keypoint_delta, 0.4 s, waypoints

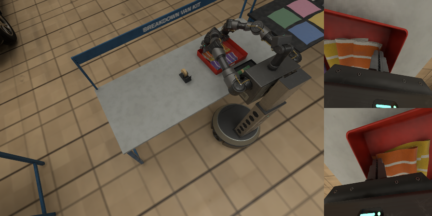R 514 1371 1452, -6 99 12, 49 14 -86, 2. L 323 1372 1337, -7 99 12, -49 -14 86, 2. Base. Camera 1407, -8 89 45, 100 9 0

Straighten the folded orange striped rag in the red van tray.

R500500500494498510506502490 L500499500494499511505502490 B500500499
